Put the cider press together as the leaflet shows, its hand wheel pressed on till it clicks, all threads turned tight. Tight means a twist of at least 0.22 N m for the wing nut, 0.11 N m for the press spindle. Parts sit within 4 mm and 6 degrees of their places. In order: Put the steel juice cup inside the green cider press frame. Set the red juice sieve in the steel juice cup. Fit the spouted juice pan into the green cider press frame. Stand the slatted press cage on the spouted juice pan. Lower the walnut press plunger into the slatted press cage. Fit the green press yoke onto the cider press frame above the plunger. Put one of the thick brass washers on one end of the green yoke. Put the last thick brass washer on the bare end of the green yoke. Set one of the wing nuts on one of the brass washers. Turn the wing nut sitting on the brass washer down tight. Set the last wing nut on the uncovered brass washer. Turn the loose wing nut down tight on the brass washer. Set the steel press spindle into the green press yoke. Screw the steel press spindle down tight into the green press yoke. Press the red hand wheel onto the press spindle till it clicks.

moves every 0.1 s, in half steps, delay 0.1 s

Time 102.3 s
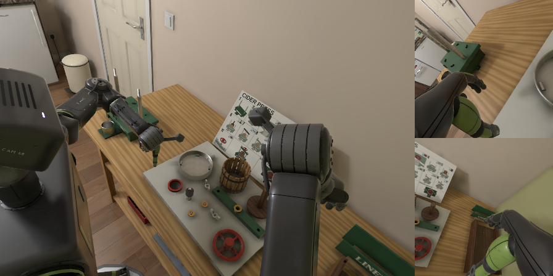C542 R554600315499600499590501543096t515488623i521606624m504606625r487607622l472604602e518589240 L467693422500600500527500404075t515498625i523408625m506408625r490460566l479461560e411634444

L582520411499504501500e644474458
L578522420e629466450
L567518437499502499500e601466451
L548516460499502499500e569470460
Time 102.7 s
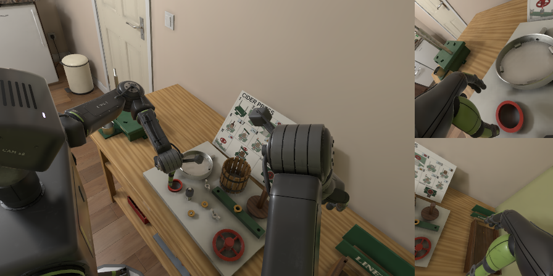C542 R554600315499600500590501543096t515488623i521606624m504606625r487607622l472604602e518589240 L484698404499600500525500403075t515498625i523408625m506408625r490460566l479461560e442629436

L524506482e534480478
hold
L497498500
hold
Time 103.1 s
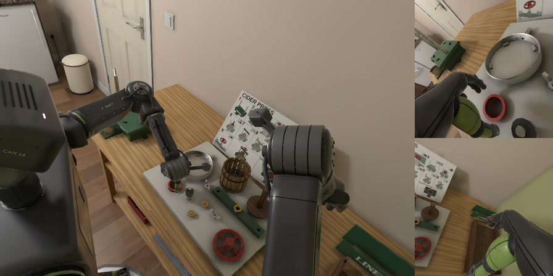C542 R554600315499600500590501543096t515488623i521606624m504606625r487607622l472604602e518589240 L489699400500600500524500403075t515498625i523408625m506408625r490460566l479461560e451625430

hold
hold
L496498501
hold
